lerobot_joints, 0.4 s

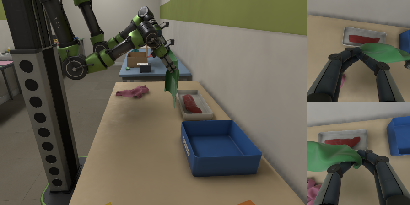R joints -8 4 115 37 -82 91, 588 -91 277, 57 2 -82, 2 -100 -1, 0, tips 0 -6 145, 12 5 147, -12 4 147. L joints -3 9 123 40 -94 99, 581 120 346, 54 -4 -84, 0 -100 5, 0, tips 0 4 144, 12 -4 146, -12 -5 147. Torso joints 733. Base. Camera 442 -1074 524, 5 91 -40, 100 -5 0
{"right_j1.pos": -8.1, "right_j2.pos": 4.3, "right_j3.pos": 115.2, "right_j4.pos": 36.9, "right_j5.pos": -81.6, "right_j6.pos": 91.4, "right_grip.pos": 0, "right_thumb_x.pos": 0.0, "right_thumb_y.pos": -6.0, "right_thumb_z.pos": 145.4, "right_index_x.pos": 11.5, "right_index_y.pos": 5.0, "right_index_z.pos": 146.6, "right_middle_x.pos": -11.5, "right_middle_y.pos": 3.7, "right_middle_z.pos": 146.9, "left_j1.pos": -3.3, "left_j2.pos": 9.5, "left_j3.pos": 122.5, "left_j4.pos": 40.4, "left_j5.pos": -94.4, "left_j6.pos": 99.3, "left_grip.pos": 0, "left_thumb_x.pos": 0.0, "left_thumb_y.pos": 3.7, "left_thumb_z.pos": 144.4, "left_index_x.pos": 11.5, "left_index_y.pos": -3.9, "left_index_z.pos": 145.9, "left_middle_x.pos": -11.5, "left_middle_y.pos": -4.8, "left_middle_z.pos": 146.5, "t1.pos": 733.1, "forward.pos": 0.0, "left.pos": 0.0, "turn_left.pos": 0.0}

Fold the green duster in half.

{"right_j1.pos": -5.6, "right_j2.pos": 9.8, "right_j3.pos": 114.2, "right_j4.pos": 37.0, "right_j5.pos": -89.8, "right_j6.pos": 95.9, "right_grip.pos": 0, "right_thumb_x.pos": 0.0, "right_thumb_y.pos": 22.7, "right_thumb_z.pos": 127.1, "right_index_x.pos": 11.5, "right_index_y.pos": -17.0, "right_index_z.pos": 134.0, "right_middle_x.pos": -11.5, "right_middle_y.pos": -18.9, "right_middle_z.pos": 133.4, "left_j1.pos": -3.3, "left_j2.pos": 9.5, "left_j3.pos": 119.1, "left_j4.pos": 38.5, "left_j5.pos": -94.5, "left_j6.pos": 97.4, "left_grip.pos": 0, "left_thumb_x.pos": 0.0, "left_thumb_y.pos": -22.4, "left_thumb_z.pos": 127.2, "left_index_x.pos": 11.5, "left_index_y.pos": 17.1, "left_index_z.pos": 134.4, "left_middle_x.pos": -11.5, "left_middle_y.pos": 17.2, "left_middle_z.pos": 134.3, "t1.pos": 733.1, "forward.pos": -0.1, "left.pos": 0.0, "turn_left.pos": 0.0}
